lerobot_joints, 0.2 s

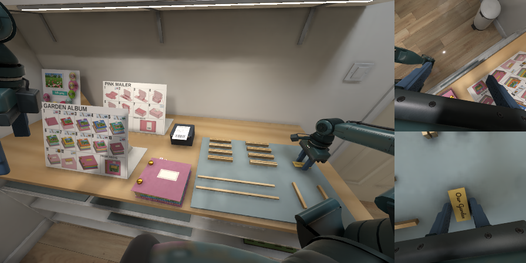R joints 104 95 -123 83 91 -71 -74, 315 -618 28, 0 0 -100, 89 -46 0, 38. L joints 141 35 -122 101 -59 105 156, 399 238 340, -9 36 -93, 97 24 0, 108. Torso joints 371. Base. Camera 111 -30 513, 75 -27 -61, -34 -94 0
{"right_j1.pos": 104.0, "right_j2.pos": 95.3, "right_j3.pos": -122.9, "right_j4.pos": 83.2, "right_j5.pos": 90.8, "right_j6.pos": -70.9, "right_j7.pos": -74.2, "right_grip.pos": 34, "left_j1.pos": 141.3, "left_j2.pos": 34.9, "left_j3.pos": -122.3, "left_j4.pos": 101.2, "left_j5.pos": -58.9, "left_j6.pos": 105.2, "left_j7.pos": 155.6, "left_grip.pos": 98, "t1.pos": 371.5, "forward.pos": 0.0, "left.pos": 0.0, "turn_left.pos": 0.0}

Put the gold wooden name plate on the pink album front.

{"right_j1.pos": 104.0, "right_j2.pos": 95.3, "right_j3.pos": -122.9, "right_j4.pos": 83.2, "right_j5.pos": 90.8, "right_j6.pos": -70.9, "right_j7.pos": -74.2, "right_grip.pos": 16, "left_j1.pos": 141.3, "left_j2.pos": 34.9, "left_j3.pos": -122.3, "left_j4.pos": 101.2, "left_j5.pos": -58.9, "left_j6.pos": 105.2, "left_j7.pos": 155.6, "left_grip.pos": 98, "t1.pos": 371.5, "forward.pos": 0.0, "left.pos": 0.0, "turn_left.pos": 0.0}
